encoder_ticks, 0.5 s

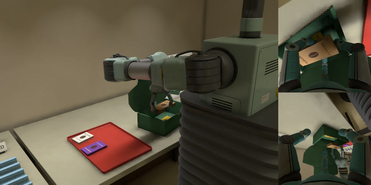R joints 50 91 -59 141 102 -65 -35, 338 -299 949, 29 38 -88, -28 91 30, 84, tips 0 -50 147, 43 25 146, -43 25 147. L joints 84 11 -93 98 117 -105 40, 447 -22 891, -1 0 -100, -16 99 0, 61, tips 0 36 146, 34 -20 146, -35 -20 146. Torso joints 367. Base. Camera -340 762 1367, 72 -60 -33, -65 -76 -3
2620,3078,1380,3652,3210,1306,1651,84,0,-50,147,43,25,146,-43,25,147,2999,2170,989,3160,3374,854,2500,61,0,36,146,34,-20,146,-35,-20,146,367,0,0,2048

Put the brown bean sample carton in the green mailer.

2619,3078,1380,3652,3209,1306,1651,84,0,-50,146,43,25,147,-43,25,147,3000,2131,990,3120,3368,860,2508,46,0,29,144,23,-14,144,-23,-14,144,367,0,0,2048
